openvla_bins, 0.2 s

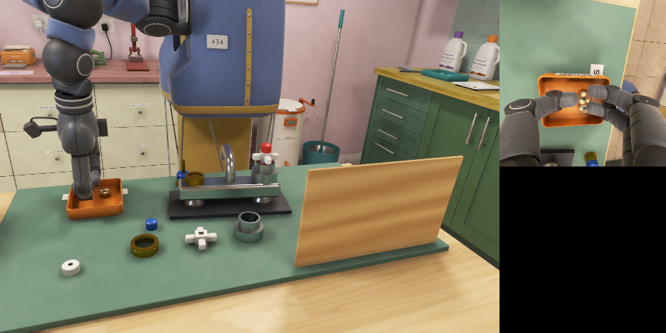R -332 45 743, -12 84 53, -31 -53 79, 12, tips 0 -18 158, 15 16 161, -15 16 161. Base. Camera 410, 6 -91 -41

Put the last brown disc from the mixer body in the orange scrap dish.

128 133 131 128 128 128 0 128 128 128 128 128 128 128 128 128 128 128 128
